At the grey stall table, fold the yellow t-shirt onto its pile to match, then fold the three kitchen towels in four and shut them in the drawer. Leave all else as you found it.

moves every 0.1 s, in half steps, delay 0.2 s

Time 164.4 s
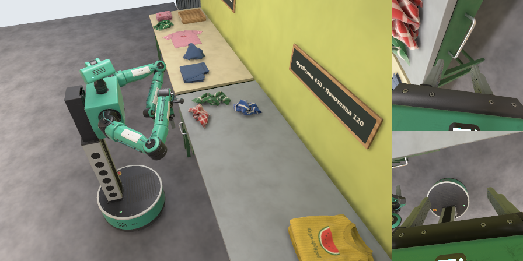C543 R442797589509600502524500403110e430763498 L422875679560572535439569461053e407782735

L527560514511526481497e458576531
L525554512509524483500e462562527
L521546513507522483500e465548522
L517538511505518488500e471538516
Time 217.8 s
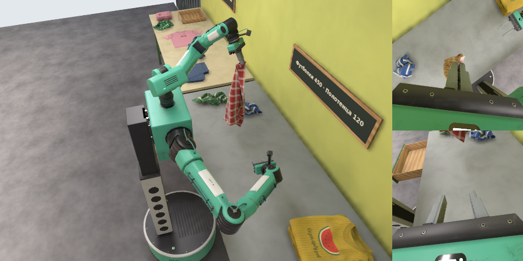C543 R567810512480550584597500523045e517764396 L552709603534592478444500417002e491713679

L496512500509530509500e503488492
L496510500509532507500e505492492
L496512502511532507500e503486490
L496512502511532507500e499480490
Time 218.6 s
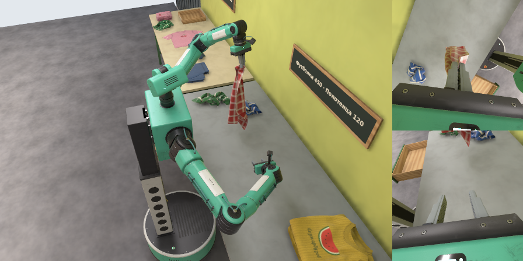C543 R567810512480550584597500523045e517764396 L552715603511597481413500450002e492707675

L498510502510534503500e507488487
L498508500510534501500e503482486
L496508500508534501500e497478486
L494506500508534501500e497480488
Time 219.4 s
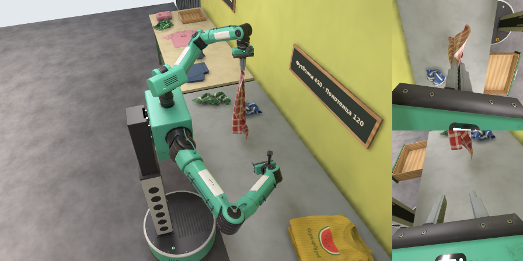C543 R567810511480550584597500523045e517764396 L552719603501600491400500496002e492700671

L496502500504532500500e501490492
L496502500504532498500e497488492
L496502502504532498500
L496502502504532498500
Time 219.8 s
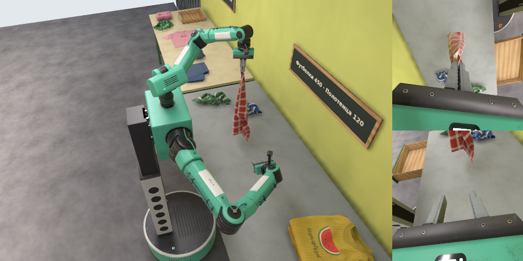C543 R567810511480550584597500523045e517764396 L552720603499600494402500520002e491697669

L498502502504532500500e510504497
L498502502502534500500e502492494
L496502502502534500500e494486494
L494502500502532498500
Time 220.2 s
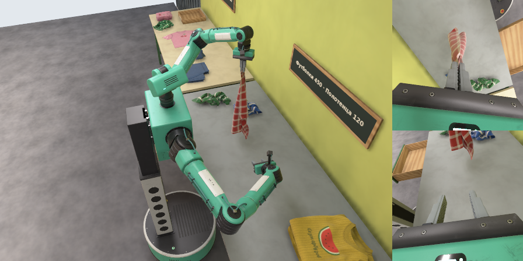C543 R567810511480550584597500523045e517764396 L553721603499600497409500542002e491697668

L494500500504532498500
L496502502502532498500
L498502502502534498500e506504498
L498502502502532498500e498494496
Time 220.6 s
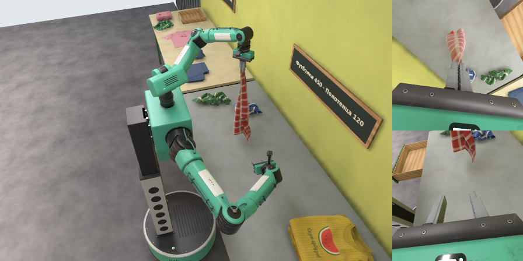C543 R567810511480550584597500523045e517764396 L552721603499600499422500562002e490696668

L496498502502532498500e494486494
L494498500502532498500
L494500502500532498500
L498502502500530500500e506508500
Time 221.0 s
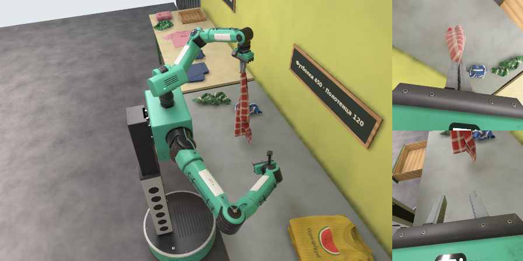C543 R567810511480550584597500523045e517764396 L552722603500600500438500579002e490695668

L498500504500526500500
L496498502500520500500
L496496500500514500500
L496498500500508500500
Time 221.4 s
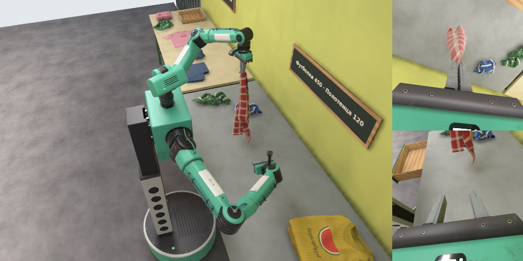C543 R567810512480550584597500523045e517764396 L552722603500600500456500590002e490696668

hold
hold
hold
hold
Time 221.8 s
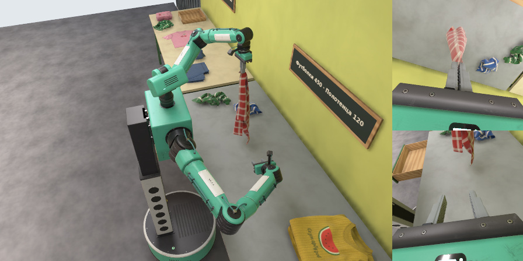C543 R567810511480550584597500523045e517764396 L552722603500600500460500592002e491696668

L496498502
hold
hold
hold
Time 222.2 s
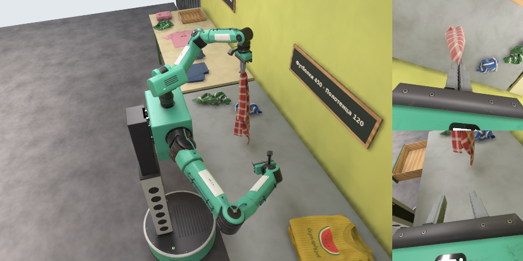C543 R567810511480550584597500523045e517764396 L552722603500600500460500592002e491696668

hold
hold
hold
hold
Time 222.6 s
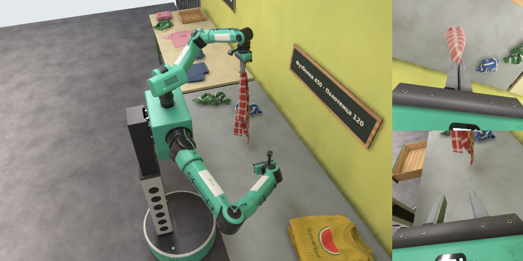C543 R567810511480550584597500523045e517764396 L552722603500600500460500592002e491696668

hold
hold
hold
hold
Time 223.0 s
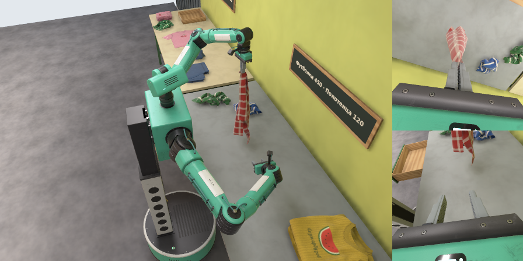C543 R567810511480550584597500523045e517764396 L552722603500600500460500592002e491696668

hold
hold
hold
hold
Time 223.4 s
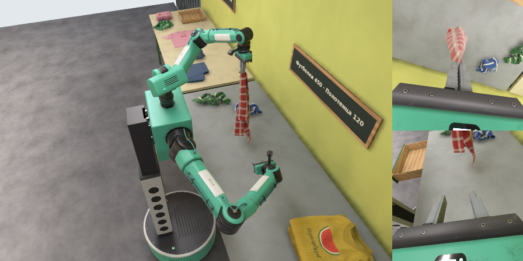C543 R567810511480550584597500523045e517764396 L552722603500600500460500592002e491696668

hold
hold
hold
hold
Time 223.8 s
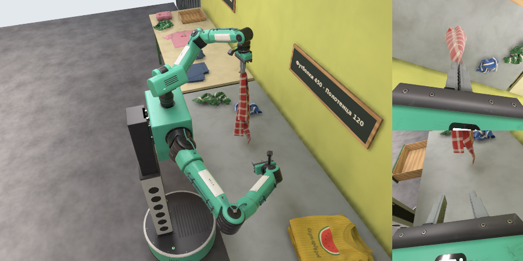C543 R567810511480550584597500523045e517764396 L552722603500600500460500592002e491696668

hold
hold
hold
hold
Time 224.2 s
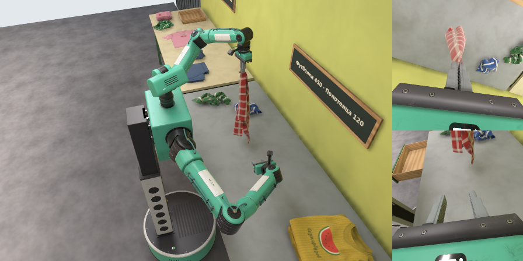C543 R567810511480550584597500523045e517764396 L552722603500600500460500592002e491696668

hold
hold
hold
hold
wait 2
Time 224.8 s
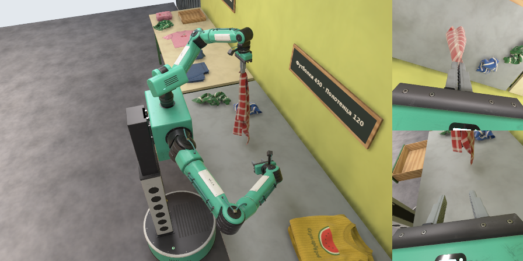C543 R567810511480550584597500523045e517764396 L552722603500600500460500592002e491696668

hold
hold
hold
hold
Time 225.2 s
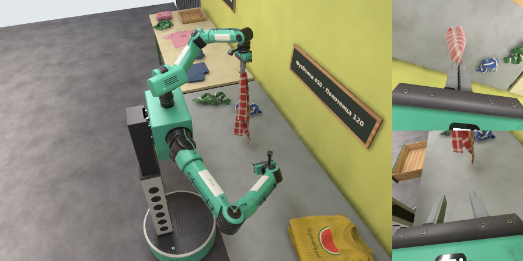C543 R567810511480550584597500523045e517764396 L552722603500600500460500592002e491696668

hold
hold
R497498508502502500500 L498500500500496500500
R495498516504506500497 L500502498500492500500
R494496524504510500500 L502502496500488498500
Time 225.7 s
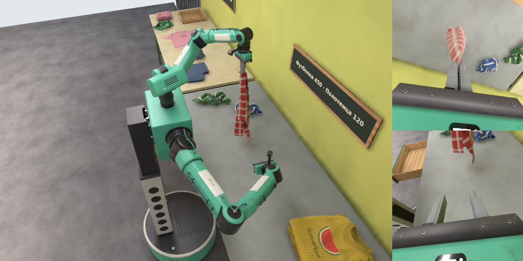C543 R567810512480550585597500523045e517764396 L552722603500600500460500592002e491696668

R492496529506514498500 L502504494500484498500
R490496533508514497500 L502504494500480500500
R492496535508516499500 L501506492500480500500
R492496535508516499500 L501504492500480500500e503492490
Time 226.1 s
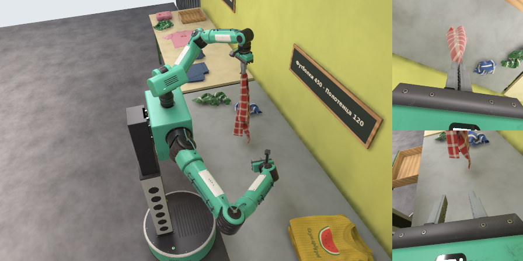C543 R566810517487546588599498515042e517765396 L553723602501600500451500587002e491696667

R492496535508516497500 L502506494500480500500e503490490
R490496535510514497500 L504504494500478500500
R490496535510514499497 L503504492500480498500
R492498535508516499500 L503506492500480498500
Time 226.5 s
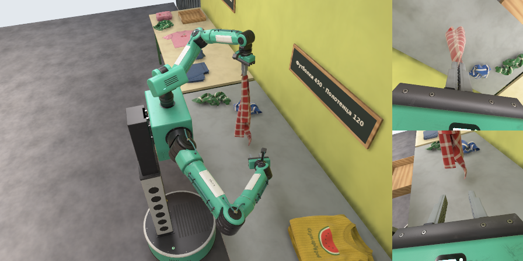C543 R565809524498541591600497504042e517766397 L554725600500600500438500579002e492694666

R492496535508516497500 L501506492500480500500
R492496533508516497500 L502506494500478500500
R490496533508516499500 L502504494500478500500
R492496535508516499500 L501504492498480500500
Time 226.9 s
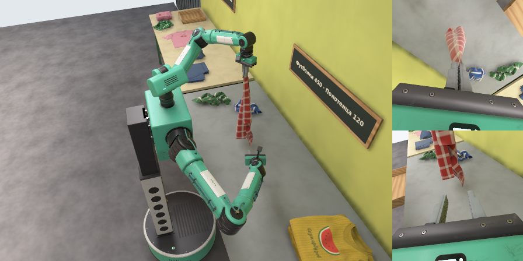C543 R564809531508535593600496493039e518768398 L556726598500600500427500569002e493694664

R492496535508516497500 L503506492498480500500e503494490
R492496535508516497500 L504506494500480500500
R490494535510514499497e546468529 L503506492500480500500
R492494533510514499500e546470531 L501506492500480498500
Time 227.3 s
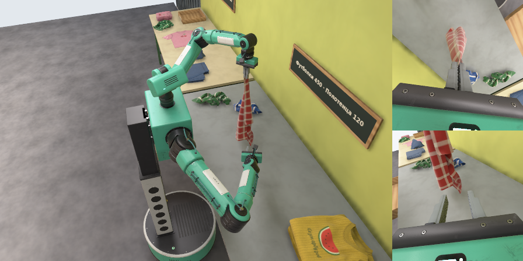C543 R563809537519529594598496481039e522768401 L557728596500600500418500557002e493693662

R492496533508516497500e544482535 L501506492500478498500
R492496533506516498500e543490537 L502504494500478500500
R492498533508516499500e539504537 L503504492500480500500
R492498533508516499500 L503506492500480500500
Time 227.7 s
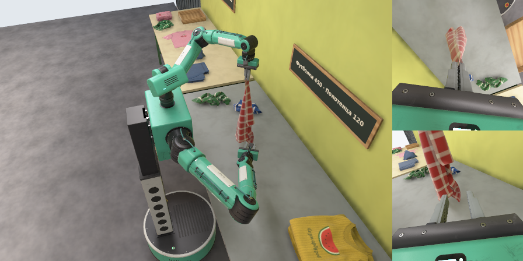C543 R562808544529523593596496471036e532762407 L558729594501600500410500544002e494691661

R492498531508516497497 L503506492500480500500
R490496531508516497497 L501504492500480500500
R490496531508514497500 L501504492500480500500
R490496531508514499500 L501504492500480498500
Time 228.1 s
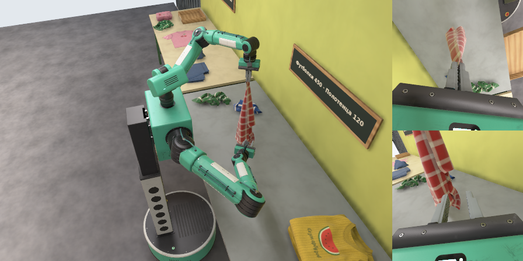C543 R561808551540517590592498460033e539763414 L560731592500600501405500531002e495690659

R494496526506512500500 L502504494500484498500
R493496520506510500500 L500502496500488500500
R495498514504508498500 L498502498498490500500
L498500498
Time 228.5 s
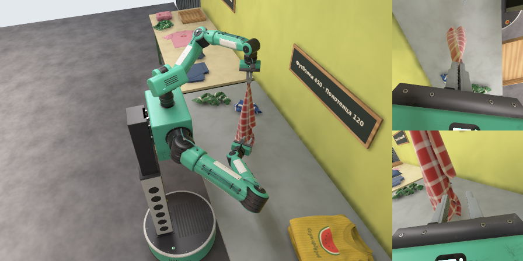C543 R560807556548512587588500452033e545768422 L560732591501600501402501518002e495690657

L498500500500498500500e502496494
hold
hold
hold
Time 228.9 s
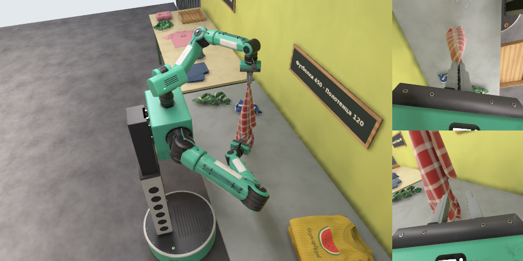C543 R559807558550511586586500449033e546770425 L561733590500600500401500515002e495689657

hold
hold
L496498500
hold
hold
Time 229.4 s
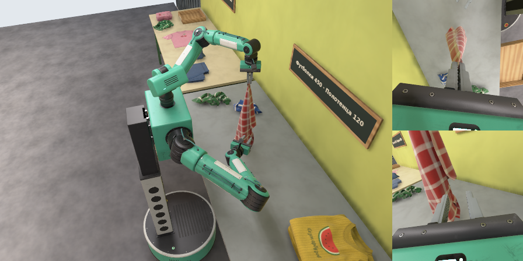C543 R559807558550511586586500449033e546770425 L561733590500600500401500515002e495689656

hold
hold
hold
hold
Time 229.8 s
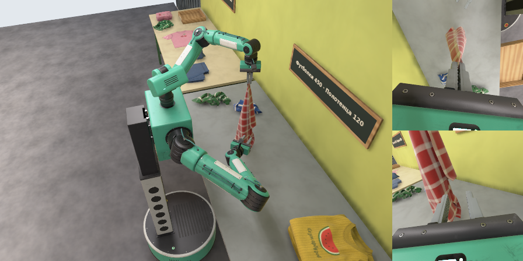C543 R559807558550511586586500449033e546770425 L561732590500600500401500515002e495689656

hold
hold
hold
R497498508500504500500
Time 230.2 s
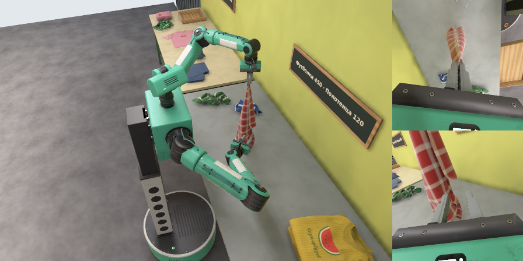C543 R559807558550511586586500449033e546770425 L561732590500600500401500515002e495689656

R497498516500506500500
R498498524502510500500
R500500526502512498497
R498500528502514498500
R498500530502516498500
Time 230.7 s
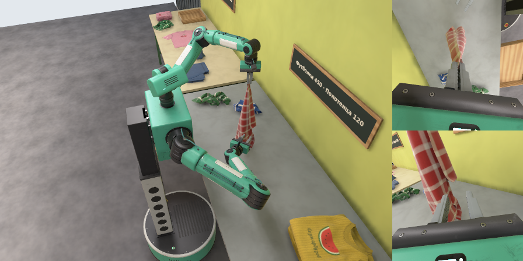C543 R560807560554510584584500446033e549771429 L561732590500600500401500515002e495689656

R498498532502516498500
R498500532502514498500
R502500532502514500500
R508500534502512500500
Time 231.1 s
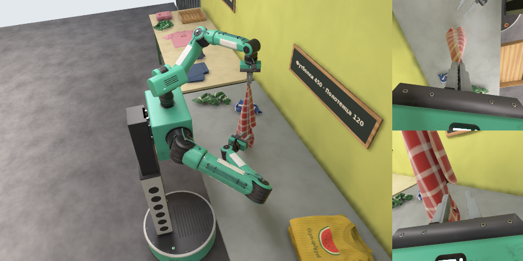C543 R560807566563508578578500437030e553777439 L561732590500600500401500515002e495689656

R516498535
R522498533500504498500
R526496532
R526498532500502500500e512492531
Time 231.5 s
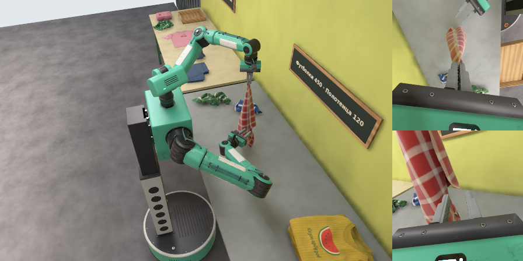C543 R562808574568507573573501431030e556781449 L561732590500600500401500515002e495689656

R526498530e512488529
R522498527
R515500519
R509498513
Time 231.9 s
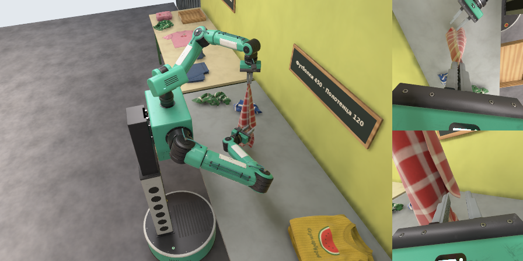C543 R568807580569507572572500430030e558780456 L561732590500600500401500515002e495689656

R505498508
hold
hold
hold
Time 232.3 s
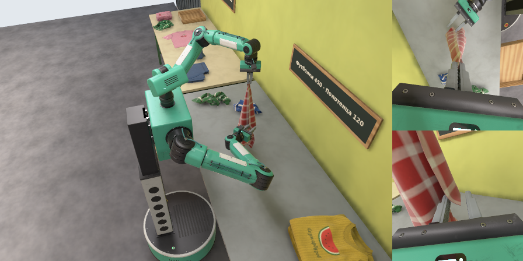C543 R571808583569507572572500430030e559780459 L561733590500600500401500515002e495689656

R498498498
hold
R498498496
hold
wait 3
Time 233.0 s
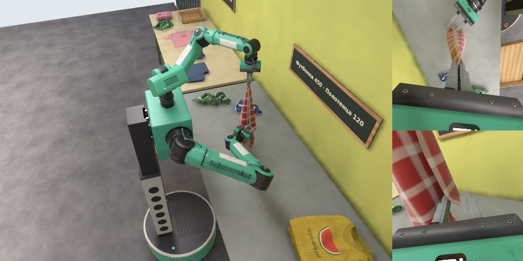C543 R571808583569507572572500430030e559780458 L561732590500600500401500515002e495689656

hold
R500496504500502500492
R502496506500502500481
R500496506
R498498504
hold
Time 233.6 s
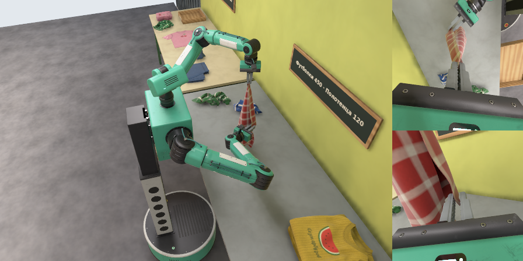C543 R572807584570507571571500430011e559780459 L561732590500600500401500515002e495689656

hold
R498498498500500498495
R498498498500500498495
R498500500500500500495
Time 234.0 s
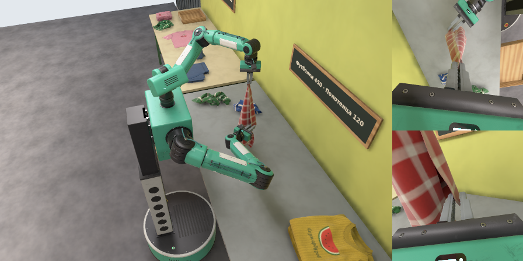C543 R572807584570507571571500430003e559780460 L561733590500600500401500515002e495689656

hold
R498498500
hold
hold
hold
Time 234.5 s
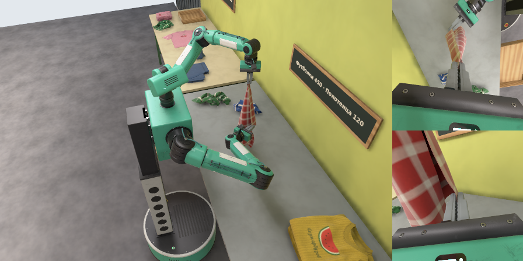C543 R572807584570507571571500430002e559780460 L561733591500600500401500515002e495689656

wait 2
R502498494496496502500 L494500500500502500500
R507496487494492504500 L492502503500506500500
R511494479492488507500 L488502503500510500500
R510492475491486509500 L486504503500512500500
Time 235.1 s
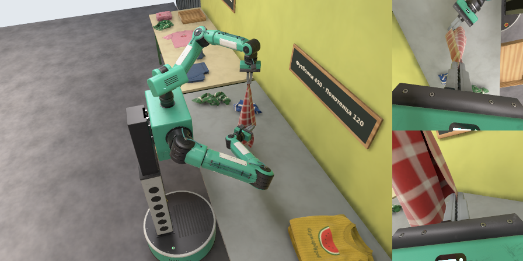C543 R572807584569509572572500431002e559779459 L560733591500600500401500516002e495689657

R510490471489482509500 L486506503500512500500
R510490467489480509500 L486506503500514500500
R508490463489480509500 L484506505500514500500
R504488464489482509500 L484506505500514500500
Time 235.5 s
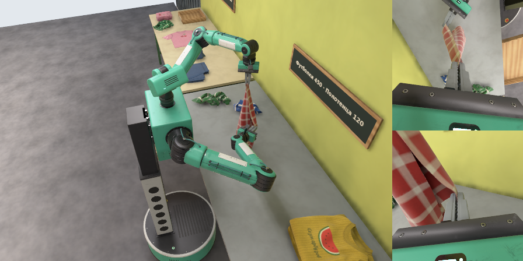C543 R575806578560518578579500439002e559771450 L558734592500600500403500524002e495690659

R500486464486482507500e493418462 L484506505500514500500
R495484462486480507500e494396474 L484506505500516500500e500506506
R493482460486480507500e490390477 L484506505500516500500
R491484459484482507500e484402477 L484508505500514500500
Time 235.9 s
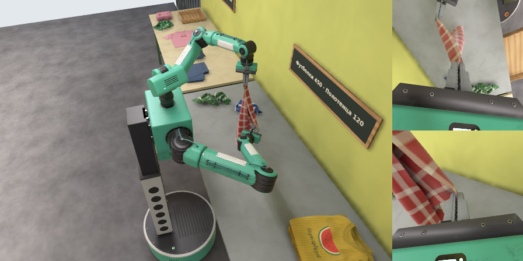C543 R576804571548527583587499450002e557758440 L556736592500600500406500534002e494692662

R487482459484482507500e480410477 L484506505500514500500
R483482459484482507500e476420478 L484508505500514500500
R479480459486482505500e475426482 L484506505500516500500
R475480462486480505500 L484508505500516500500
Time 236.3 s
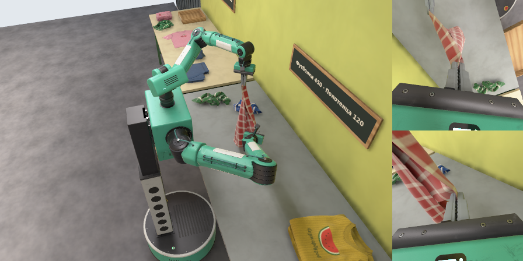C543 R574800562535538586593500462002e554737434 L553737593500600500410500544002e493693664

R471478462484480505500 L484506505500514500500
R469478462484480505500 L484508505500514500500
R465476462484482503500 L486504507500514500500
R463476464484482503500 L484506507502514500500
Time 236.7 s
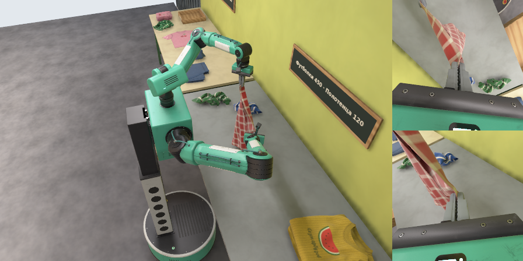C543 R569797554522548585597500475002e548723429 L550739594500600500415500553002e492695666

R460476467484480503500 L484506505502514500500
R462476471484480501500e469460490 L484508505500516500500
R474476474484480501500e473474488 L486508505500516500500
R486476477484480501500e479486485 L486506505500514500500
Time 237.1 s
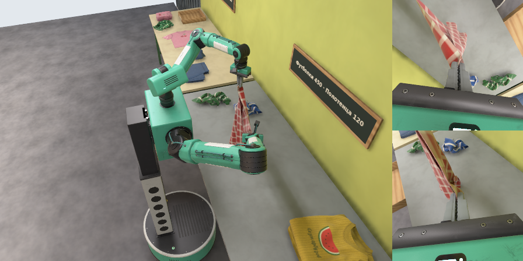C543 R561792546509558581599500488002e540710427 L548741596500600500421500562002e491696668

R491472481486480501500e485494485 L486506505500514500500
R493472480486480499500e489500485 L484506505500514500500
R491472483486482499500e491506485 L484508505500516500500
R491470483484482499500e495510486 L484506507500516500500
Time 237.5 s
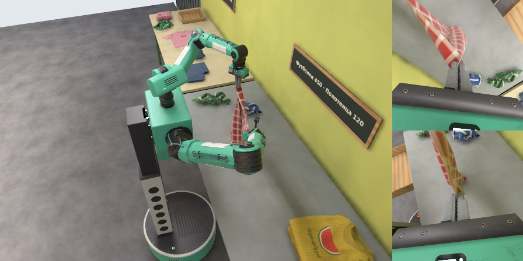C543 R559787541498566575600500502002e534705423 L546743597500600500429500570002e490699670

R491470483484480499500e497512488 L484506507500514500500
R491470485486480497500e501512492 L484506505500514500500
R489472487486484497500e502510494 L484508505500514500500
R489470487486488497500e502506496 L484506505500514500500
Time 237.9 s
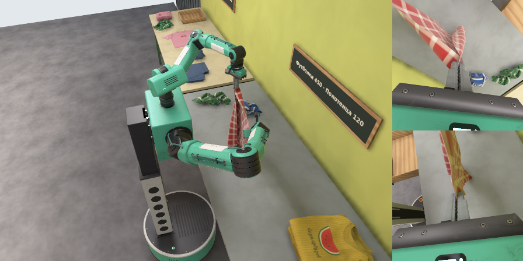C543 R557781537489574566599500516002e532706420 L543745598500600500436500577002e489700673

R489468487486492497500e500504498 L484508505500514500500
R489466487486496497500e498500498 L484506505500516500500
R489468489484498497500e500498502 L484508505500516500500
R489468489484500497500e500498502 L484506505500514500500
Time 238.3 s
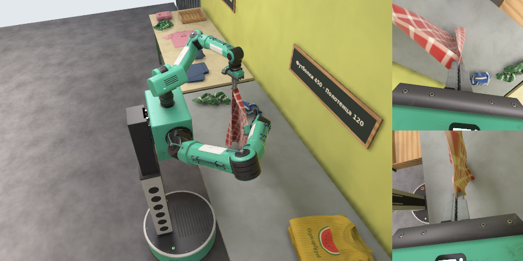C543 R556775534487581557597500523002e532707419 L540746599500600500445500583002e488702675

R489466491486500497500e502498504 L486506507500514500500
R489466493486500495500 L486506507500514500500
R487466493486500495500 L484506505500514500500
R487466493486500497500 L484508505500516500500
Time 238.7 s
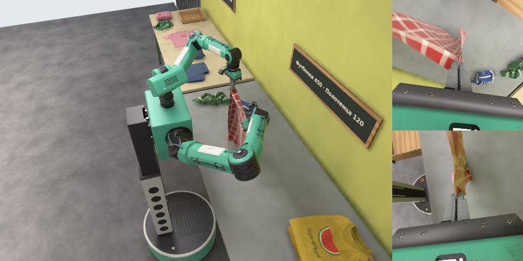C543 R554769532489587548597500523002e531707418 L538748600500600500454500589002e486704677

R488464495486498497500 L484508505500516500500
R488464497486498497500 L484508505500514500500
R486464497484500497500 L484506505500514500500e492504507
R486464497486500497500 L484506505500514500500
